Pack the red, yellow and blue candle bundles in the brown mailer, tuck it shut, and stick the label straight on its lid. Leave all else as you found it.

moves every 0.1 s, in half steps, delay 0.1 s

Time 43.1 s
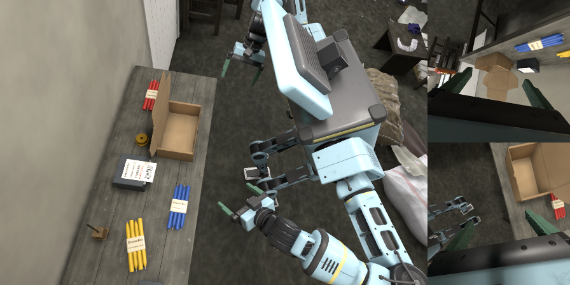C563 R544697416478592466403484518110e581633506 L538712308451558565417493444110e636676241

hold
R500494500 L500494500
R500482500e511476495 L500482500e500478502
R500468500e517454492 L500466500e502460501
R502456500500500502500e519446493 L500454500500500502500e502454501
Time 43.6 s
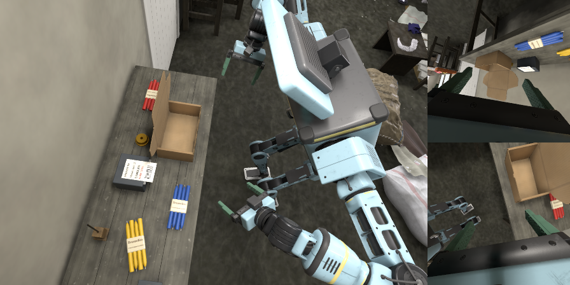C563 R544693416478591466403484518110e583628505 L538707308451558565418493444110e636672241

R502448500e519450495 L500448500e502458501
R500452500e516454496 L500452500e502464500
R500462502e511456495 L500462500e502468500
R500464500e509454496 L500464500e501470498
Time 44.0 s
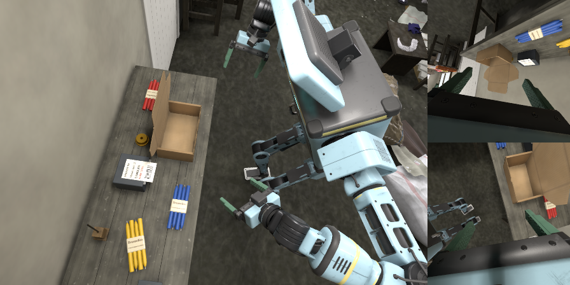C563 R544683416478591466403483518110e587617504 L538697308450558565418492444110e636664241

R500462500e509452496 L500462500e501470498
R500460500e511450495 L500460500498500500500e500470498
R500462500e511450493 L500462500e500472498
R500464500e509450494 L500464500e500476498
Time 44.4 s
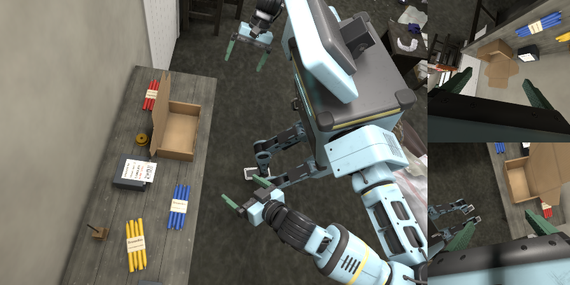C563 R544674416478591466403483518110e589607502 L538688308450558564418492444110e636657241

R500464500e508448492 L500466500e500482498
R498472500e505446488 L500474500e498486499
R498490500500500498500e499456488 L500492500501500498500e496496499
R498502499 Le496502499
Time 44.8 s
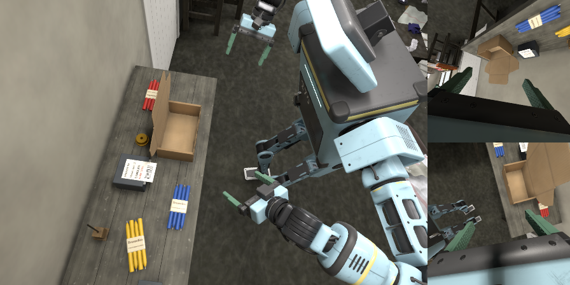C563 R544669416478592466403484518110e590596500 L538683308451558565418493444110e636654241

L498504500
hold
hold
hold
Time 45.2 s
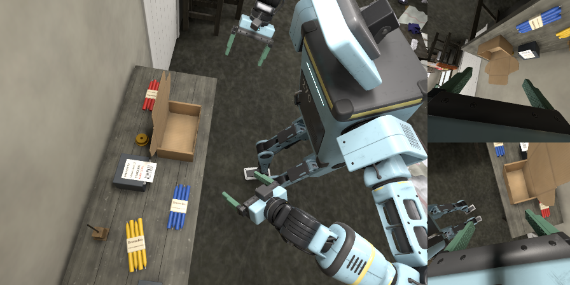C563 R544669416478592466403484518110e589596500 L538684308451558565418493444110e635655241

R491498514492504502478 L498506519497508497478
R480498529484508502500 L496516542494516493500e445596501
R472500540480510503500 L494526567492520492500
R471500542481512505500 L491530582488524493500
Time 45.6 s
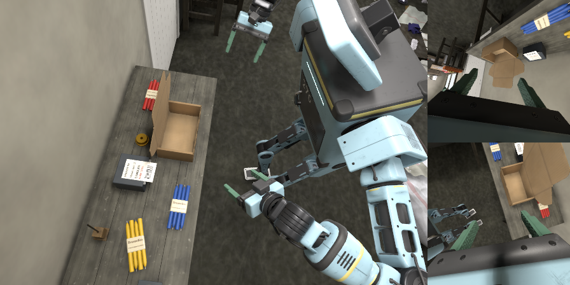C563 R540669423475587457405485526088e592604509 L537688319462563567411495455088e624672242

R473500543481512507500 L492532588486528493500
R475502543483510506500 L496534585486530493500
R475504543485510508500 L496534579486530493500
R475504543488510509500 L497532573486530493500
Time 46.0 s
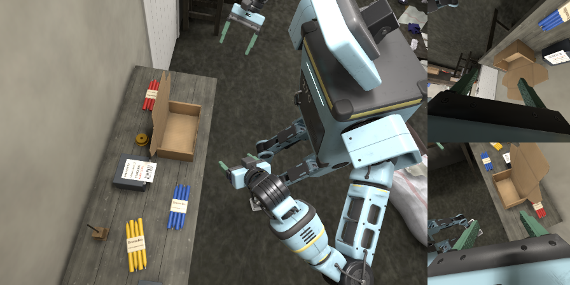C563 R534670432467579449408484536088e597619521 L536695337481572567403496477088e601687251

R477504541492508508500 L496532569484530494500
R482504535494506508500 L495532567484530494500
R491502521 L494534567485530495500
L492534568485530497500
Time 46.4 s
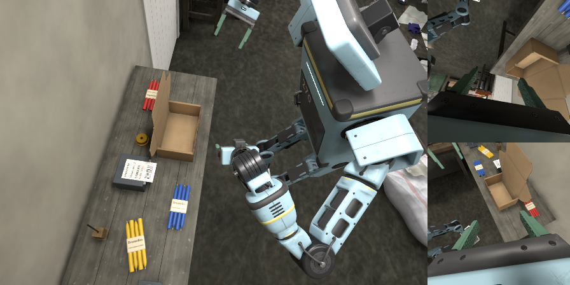C563 R531671438462575447410482539088e600633528 L535702351497579561400498497088e583691264

L490536570483530498500
L488536569484528500500
R498500500 L489528556488524501500
L492516537490518500500
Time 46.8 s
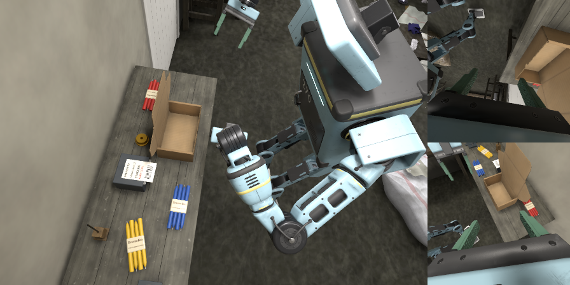C563 R531671438462576447410482539088e600632527 L533710366510586550402500520088e569692279

L496508517
L501502504498502500500
hold
L500498500
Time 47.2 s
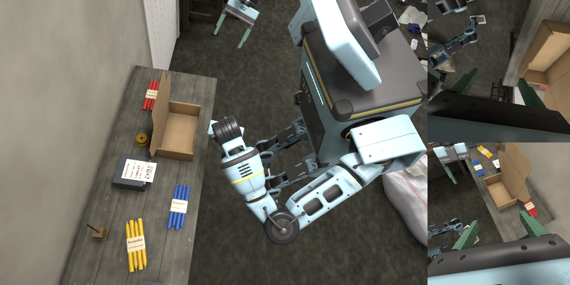C563 R531671438462576447410482539088e600632527 L533710367511587548403500522088e567692282

hold
B502502500
B506507501
B510512502
B514517503
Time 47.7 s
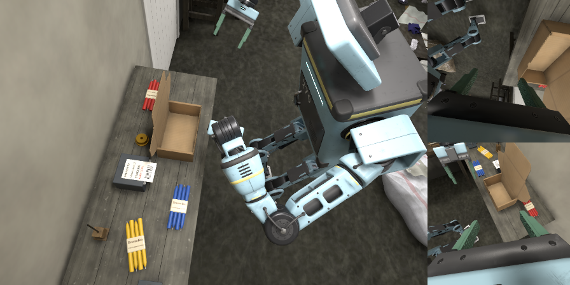C563 R530671436462575447410482539088e598632524 L532710365511587548402500522088e565692279

B517521504
B520525505
B523529505
B526532505
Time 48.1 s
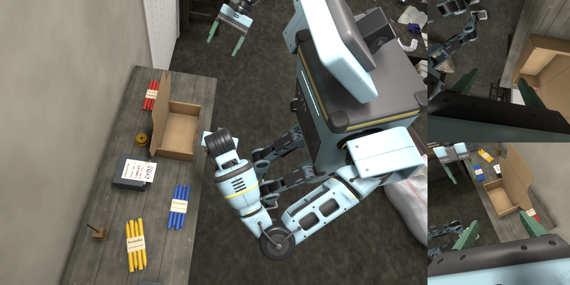C563 R522671424462575446409482538088e589632512 L525710353510587548402500521088e560692266

B528534506
B529535506
B529536506
B530537507
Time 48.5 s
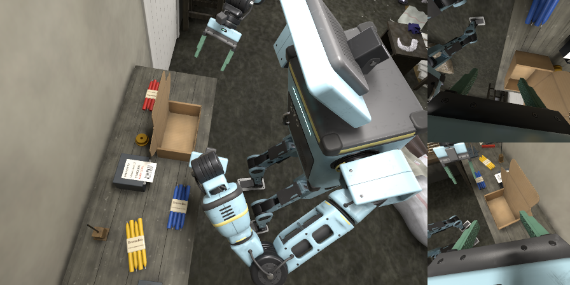C563 R511671405463576446409482536088e576632494 L516710334510587549402500519088e552692248

B530537507
B529536506
B528534506
B526532506
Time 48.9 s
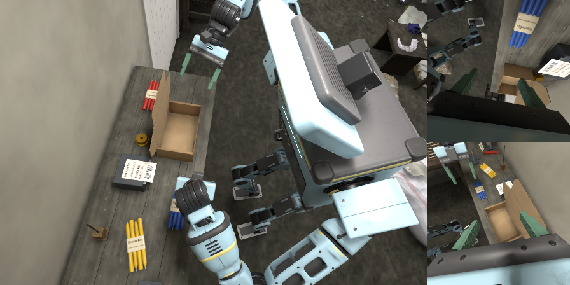C563 R500671385464576445408482534088e564632476 L506710314509587549401500517088e544692228

B523529505
B521525504
B518522504
B514518503
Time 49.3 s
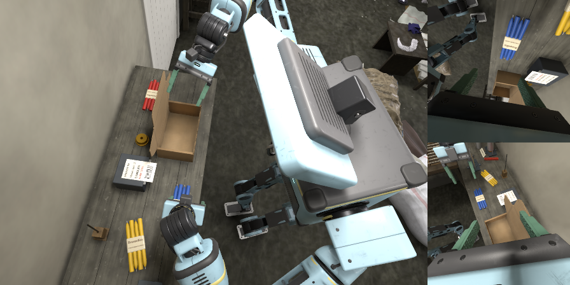C563 R492671369465576445407482533088e555632462 L499710299508587549401500516088e539692214

B511513502
B507508502
hold
hold
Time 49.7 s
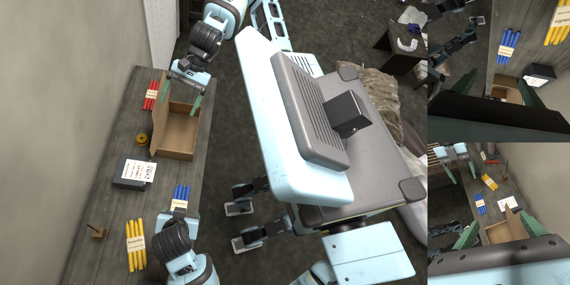C563 R489671362466576444407482532088e551632457 L496710292508587549401500515088e537692210

hold
hold
hold
R489498515497502503500
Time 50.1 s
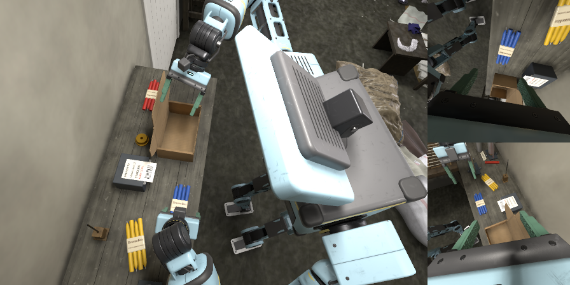C563 R489671363466576444407482532088e552632457 L496710293508587549401500515088e537692210

R480496529493502506500e517550521
R484494527486500510500e528534512
R491490513482496510500
R496490499474494512500e549488507
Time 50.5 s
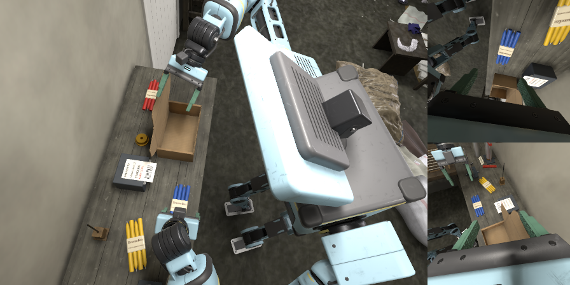C563 R486669368462568437408479533088e557640460 L496710293508587549401500515088e537692210

R496488493461496516500e558478503
R494486491453498519500e548498505
R491488490455498519500e525530508
R492488485459496518500e504554509
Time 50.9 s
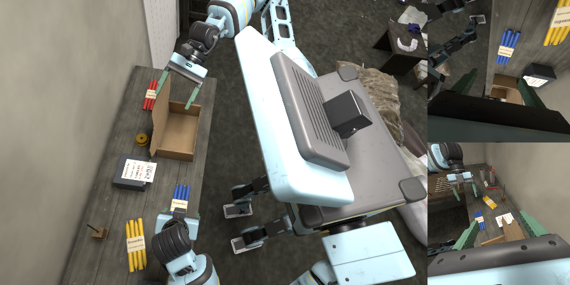C563 R485666365457539419410478538088e566640462 L496710292508587549401500515088e537692210

R491490480463494517500e490564509
R491490471464492515500e475562506
R489492464470488511500e457556502
R484490450476486510500
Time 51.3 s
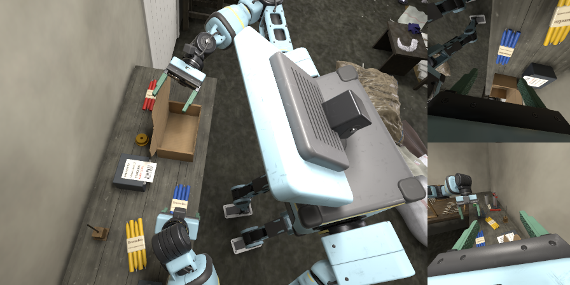C563 R483664360458514410410478538088e561653463 L496710292508587549401500515088e537692210

R475492432481480509500
R467494415489476507500 L499506502
R463500406500476502500 L496518511
R459510405510480498500 L493538522
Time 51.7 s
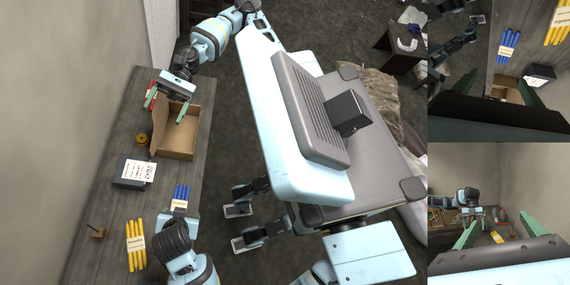C563 R476663342475503403406477524088e537659456 L496712294508587549401500515088e537693211

R454524410519486493500 L489558533
R450540413528492489500 L487572540
R448556422538496487500 L487576542498500500500
R447570433544500485500e418402408 L488572536499498502500
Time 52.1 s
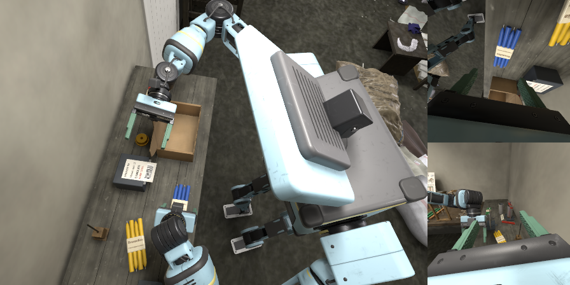C563 R466671322484524404403481511088e515651441 L493726302508587548401501515088e536699217

R445578443550498486500e428398396 L493556524
R448584453554494487500 L497536513
R453584460555490489500 L499514504
R460588462553484489500 L500506500
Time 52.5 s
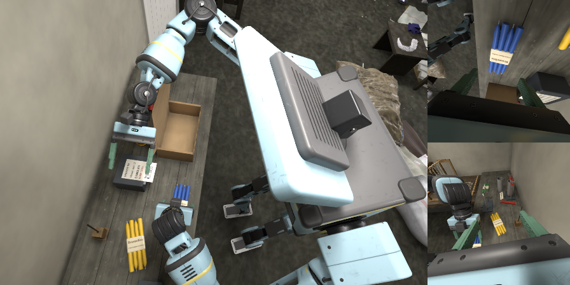C563 R455689311493560420401488500088e500633417 L492735305507587548401500514088e537703221

R469590458547480491500 L500500500500500500500
R480594451539480493500
R493592446530484495500e468528384
R502590440521488495500e476540393
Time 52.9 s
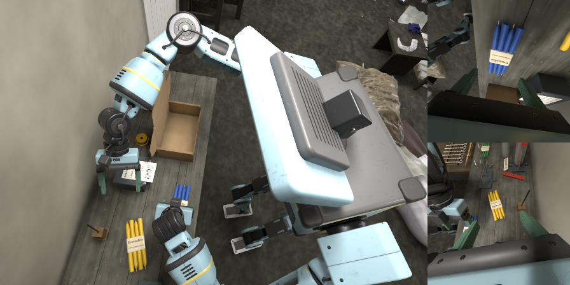C563 R450706302506579439401496484088e491636390 L492735305507587548401500514088e537703221

R509584436514492497500e484548409
R515584435508494498500e491552420
R519580434
R520572436
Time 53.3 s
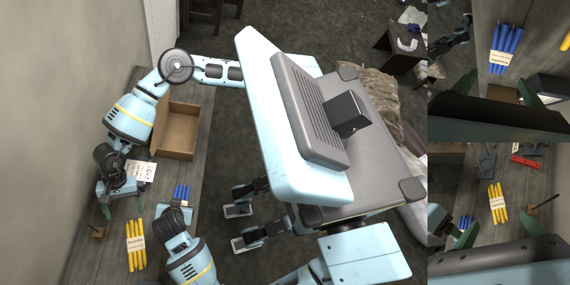C563 R452725288512584448402500478088e488648372 L492735305507587548401500514088e537703221

R515552451498500500500
R511534469
R505516485
R501504496
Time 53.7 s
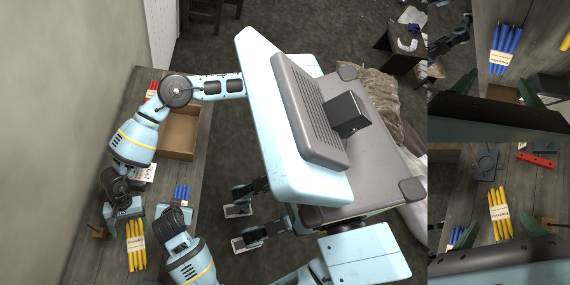C563 R456735278512584447403500478088e489655365 L492735305507587548401500514088e537703221

R500500500
hold
L500506500
L500524502
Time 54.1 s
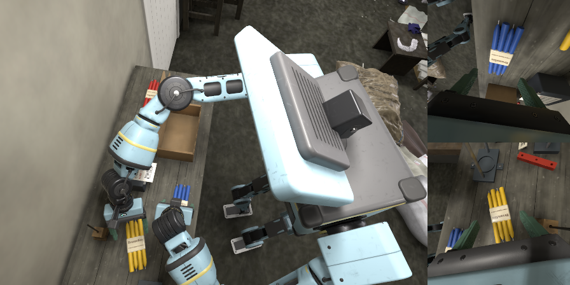C563 R456735278512584447402500478088e489655365 L492736305507587548401500514088e537703221

L501542506
L502554510500502500500
L502558510
L502550510
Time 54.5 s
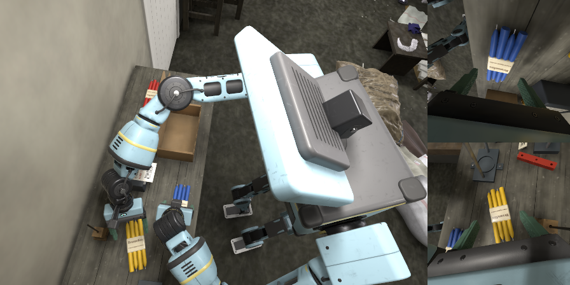C563 R456735278512584447402500478088e489655365 L493746307507587548401500515088e539708223

L502542508
L502534508e503506505
L501528506
hold
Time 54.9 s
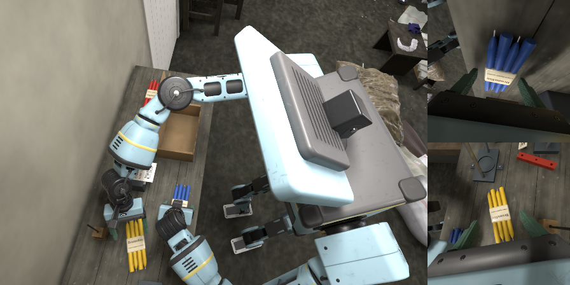C563 R456735278512584447402500478088e489655365 L493754309507587548401500515088e540710224

hold
L500500500500500500467
L500500500
hold
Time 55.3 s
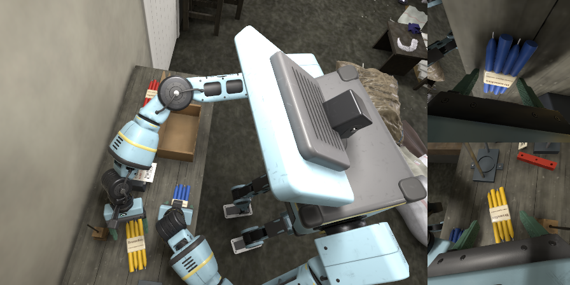C563 R456735278512584447402500478088e489655365 L493755309507587548401500515068e540710225

hold
hold
hold
R502518493
R505538486
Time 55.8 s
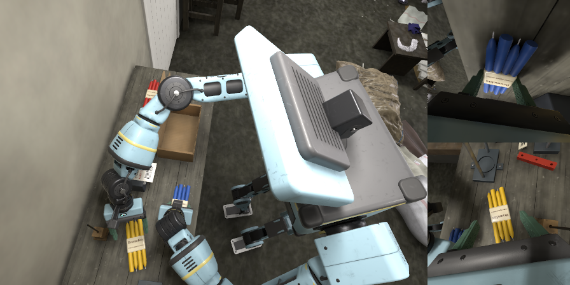C563 R456737278512584447402500478088e489656364 L493755309507587548401500515061e540710225

R506554482
R506556482
R506552484
R503540487
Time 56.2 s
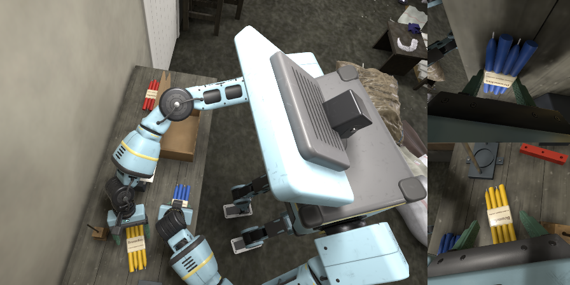C563 R457747274512584447403500478088e490666359 L493755309508587548401500515061e540710225

R504534489
R502530491
R501518496
hold
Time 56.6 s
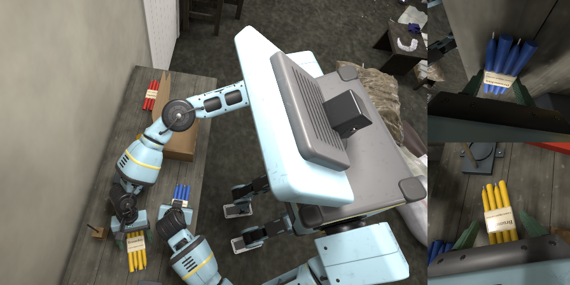C563 R458754272512584447403500478088e492671356 L493755309507587548401500515061e540710225

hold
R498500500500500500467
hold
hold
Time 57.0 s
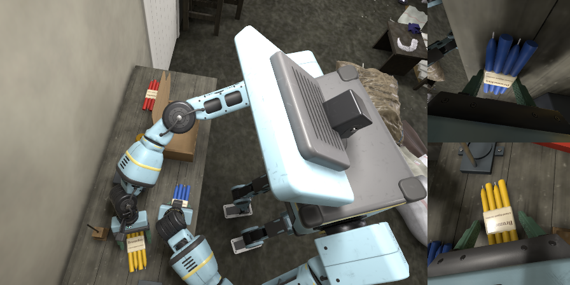C563 R457754272512584447403500478068e492671356 L493755309507587548401500515061e540710225

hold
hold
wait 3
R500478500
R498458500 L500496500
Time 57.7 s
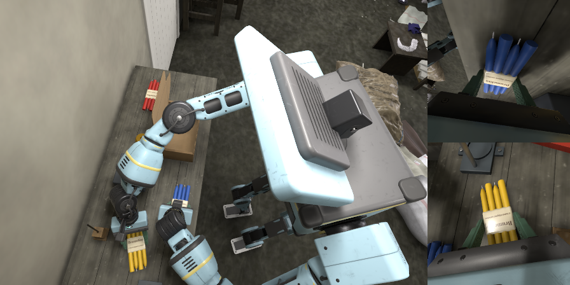C563 R458754272512584447403500478061e492670356 L493755309507587548401500515061e540710225

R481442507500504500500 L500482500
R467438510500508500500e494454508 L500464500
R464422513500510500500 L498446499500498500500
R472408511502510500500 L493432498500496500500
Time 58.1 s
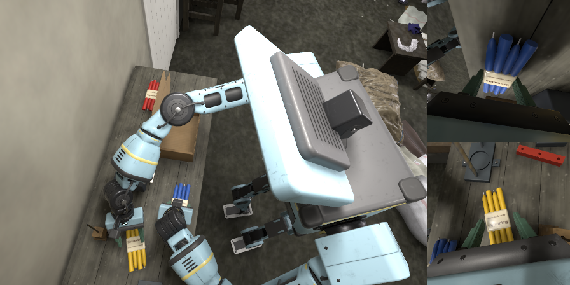C563 R453741274510584446402500482058e490659359 L493749309507587548401500515062e539708224

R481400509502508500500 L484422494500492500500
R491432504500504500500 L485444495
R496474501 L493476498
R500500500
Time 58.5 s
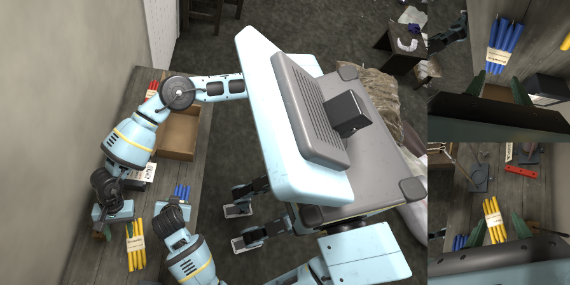C563 R449724275507584447401500487055e490649362 L490736308505587549401500511055e536704223

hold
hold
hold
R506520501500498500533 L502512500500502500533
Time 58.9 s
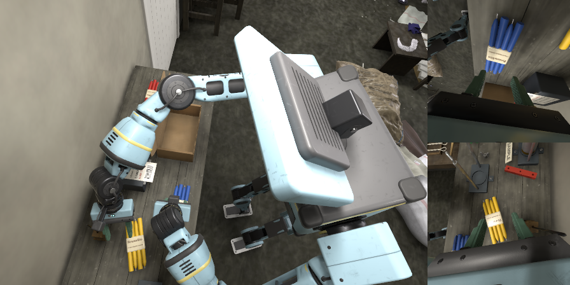C563 R449724275507584447401500487055e490649362 L490736308505587549401500511055e536704223

R514540499500496500500 L504524499
R520554497500494500500 L506530499500504500500
R520560497500494500500 L508530498500504500500
R520564499500494500500 L508532498500504500500
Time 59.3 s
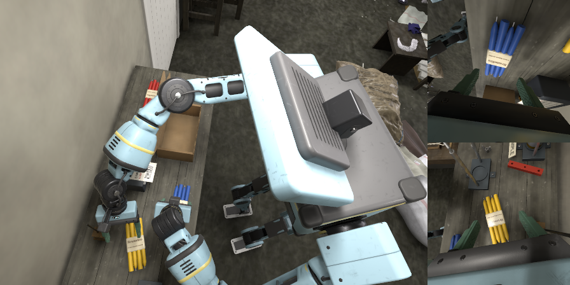C563 R452733275509584447401500483088e489656361 L491741308506587548401500513088e538706223

R520562499498494500500 L506530499500504500500
R518556498498494500500 L504530499
R516550496500496500500 L502530501500502500500
R509542494 L503530503
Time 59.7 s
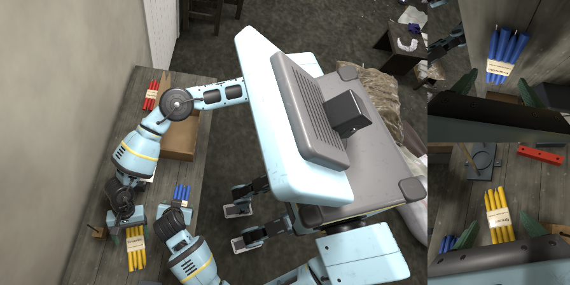C563 R456746275512584447402500479088e490665360 L492748307508587548401500515088e540708224

R504536493 L503530505
R502530491 L502530508
R502526491 L500526508
R501516496 L501514504
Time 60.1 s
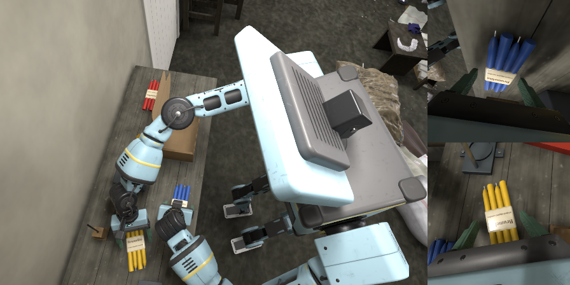C563 R458754273512584447402500478088e492671357 L493754309508587548401500516088e541711225

R502504500500498500500 L502504501
R500504500
R500504500500500500466 L502504501500500500466
hold
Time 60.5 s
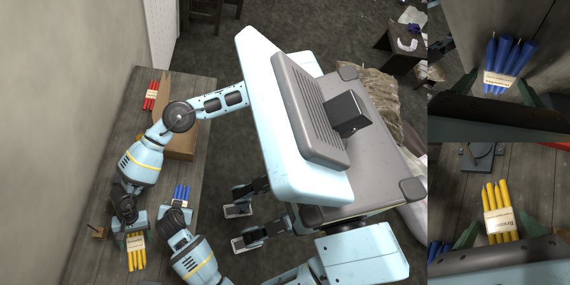C563 R458754272512584447403500478086e492672356 L493755309508587548401500516087e541711225

hold
L500504500500500500500
L498504500
hold
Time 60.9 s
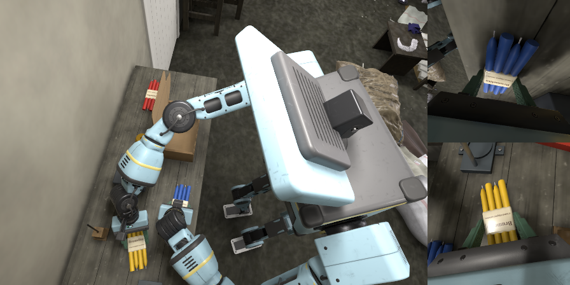C563 R458754273512584447402500478061e492672356 L493755309508587548401500516061e541711225

R500504500500500500492 L498504500500500500492
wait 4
R498482499
R496460499 L498502500
R485436497e492450502 L498486500
R475426498500502498500 L498466500
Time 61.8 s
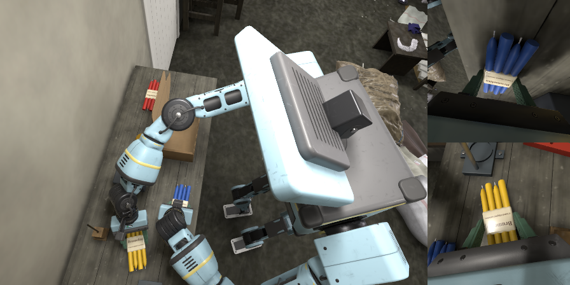C563 R456747272512584447402500478061e491666357 L493754309508587548401500516061e541711225

R467414500500504498500 L496442499500498500500
R464408504500506498500 L493430496500496500500e481470490
R467404510500508500500 L484418494500492500500e477464489
R474402512500508500500 L475412492500488500500e475462492
